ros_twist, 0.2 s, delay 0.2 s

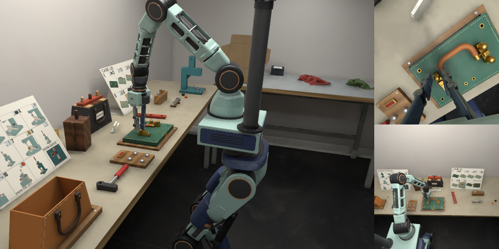R 462 -113 71, 0 0 -100, -31 -95 0, 26. Base. Camera -178 1207 638, 27 -90 -35, -95 -30 4

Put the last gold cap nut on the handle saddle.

twist: {linear: {x: 0.000, y: 0.008, z: 0.067}, angular: {x: 0.00, y: 0.00, z: 0.00}}
gripper: {position: 0.026}
cmd_vel: {linear: {x: 0.000, y: 0.000}, angular: {z: 0.00}}
